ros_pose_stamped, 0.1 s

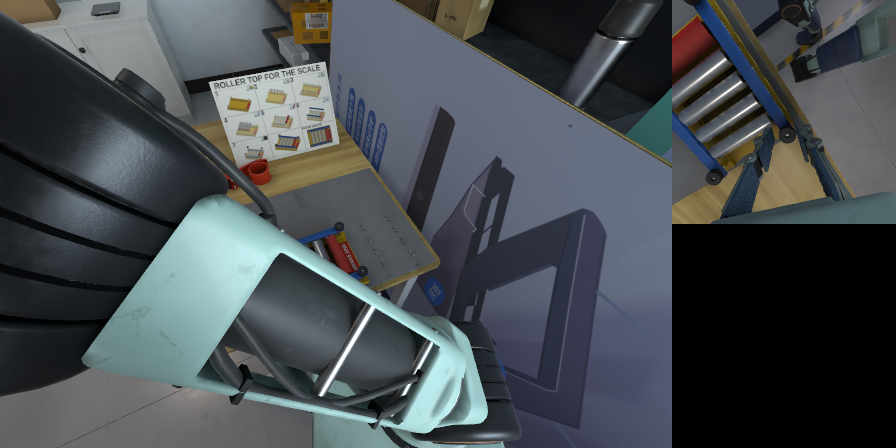R 253 257 83, 2 -1 -100, -100 -3 -2, 37. Camera -7 131 733, 59 -3 -80, -6 -100 0
pose: {position: {x: 0.2531, y: 0.2565, z: 0.0834}, orientation: {x: -0.718, y: 0.696, z: -0.011, w: 0.001}}
gripper: {position: 0.0366}

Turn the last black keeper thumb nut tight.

pose: {position: {x: 0.2531, y: 0.2576, z: 0.0834}, orientation: {x: -0.871, y: 0.490, z: -0.007, w: 0.001}}
